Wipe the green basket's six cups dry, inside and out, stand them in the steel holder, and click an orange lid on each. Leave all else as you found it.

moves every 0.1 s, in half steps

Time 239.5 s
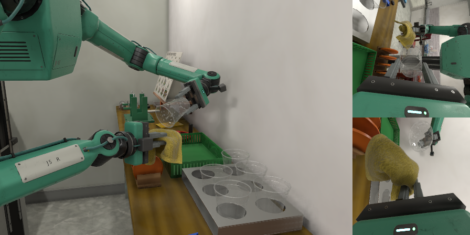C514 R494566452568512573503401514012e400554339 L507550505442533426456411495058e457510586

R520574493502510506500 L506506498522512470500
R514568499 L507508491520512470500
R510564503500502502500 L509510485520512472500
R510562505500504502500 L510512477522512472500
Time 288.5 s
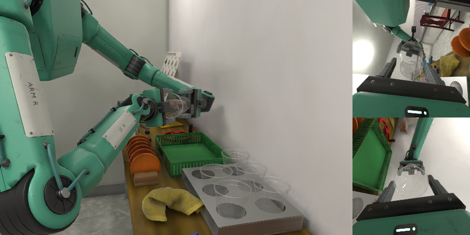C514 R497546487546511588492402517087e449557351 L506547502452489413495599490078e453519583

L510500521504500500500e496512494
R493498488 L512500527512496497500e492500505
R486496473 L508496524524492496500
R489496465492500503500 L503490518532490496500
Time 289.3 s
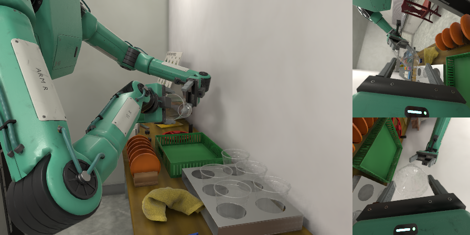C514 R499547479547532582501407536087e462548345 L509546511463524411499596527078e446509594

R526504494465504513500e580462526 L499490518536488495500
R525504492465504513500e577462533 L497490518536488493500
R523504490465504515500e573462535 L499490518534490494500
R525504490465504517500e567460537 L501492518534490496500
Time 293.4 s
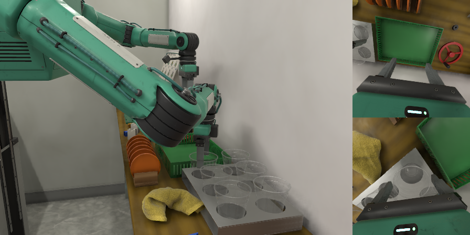C514 R524590470500600500526500597105e497529382 L513548542500600499478501598078e443484603

hold
hold
R498494498
R498482498e508488499
R500464496
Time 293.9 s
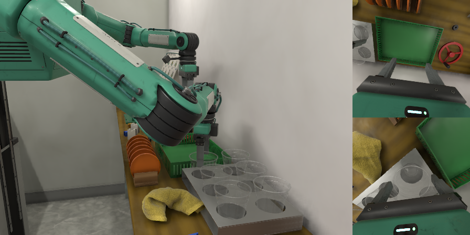C514 R524589470500600500526500597105e498528382 L513548542500600499478501598078e443483603

R499440490500504500500
R501422480500510500500
R505426458500520500500
R507442437500530500500
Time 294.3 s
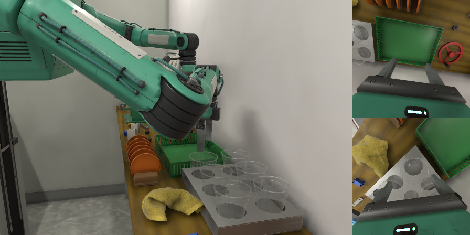C514 R525574466500600500534500594105e500524377 L513548542500600499478501598078e443483603

R509454427500534502500e500486440 L498498496
R509458427500534502500
R511458429500532500500
R507460435500530500500
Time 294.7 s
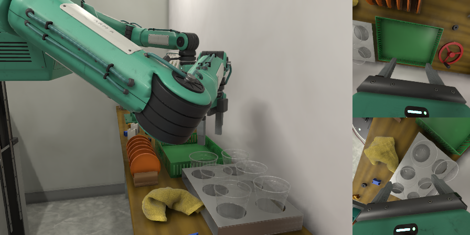C514 R527564450500600500557500582105e499521363 L513548542500600499478501598078e443484603

R504470450500524500500
R504482468500516500500
R501492484
R498496494500502500500
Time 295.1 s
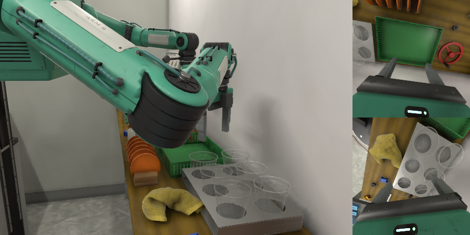C514 R528560443500600500567500574105e498521357 L513548542500600499478501598078e443484603

R498498498
hold
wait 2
B500497504
B499487515
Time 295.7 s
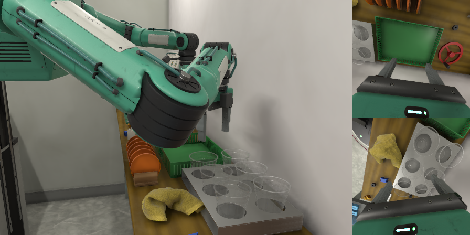C514 R528560443500600500567500574105e498521357 L513548542500600499478501597078e443484603

B499473530
B499460544
L499494488502500500500 B499450555
L499496492 B499444562
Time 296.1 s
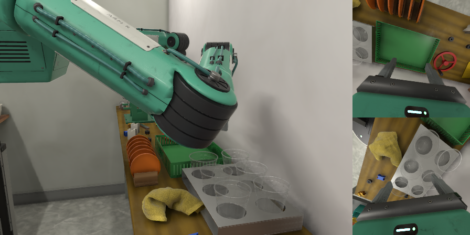C514 R529559444500600500557500582105e510521354 L502548540500600500466500594078e425484591

B500441566
B500442566
B500447561
B499454552
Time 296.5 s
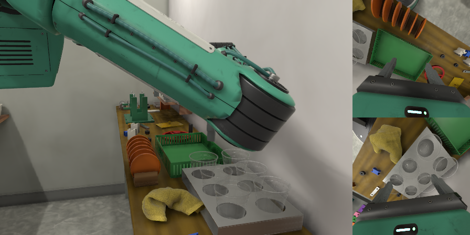C514 R531560445500600500541500591105e530521355 L487548535500600500450500586078e399484569

B499464540
B499477526
B500491511
hold
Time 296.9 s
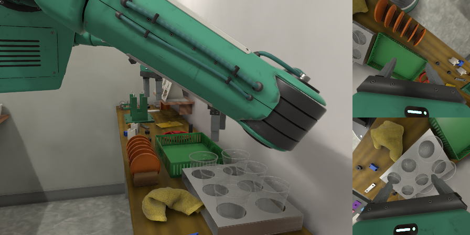C514 R532560445500600501531499595105e539521356 L478547530500600500440500580078e390484558

hold
hold
hold
hold
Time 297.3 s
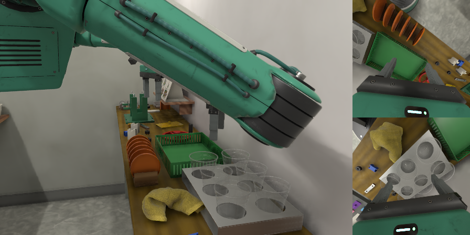C514 R532559447500600500531500595105e538521356 L478548531500600500441500580078e390484559

hold
hold
hold
hold
